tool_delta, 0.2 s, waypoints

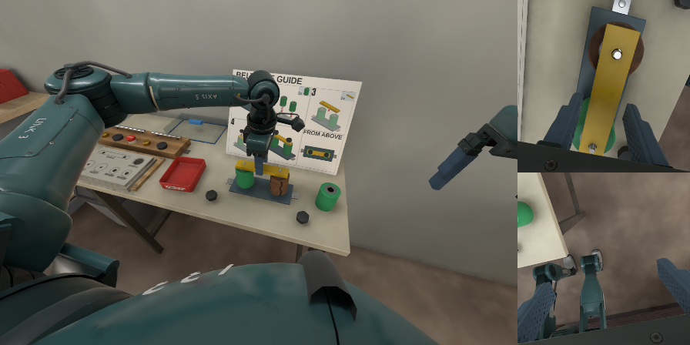R 351 221 177, 0 100 -1, 96 0 -27, 110. L 9 357 375, 1 100 0, -27 0 -96, 44. Base. Head 16 46. Camera 468, 0 72 69, 100 0 0

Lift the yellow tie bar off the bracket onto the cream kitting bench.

R500500500 L501500508500500500500 B500500500 E500500
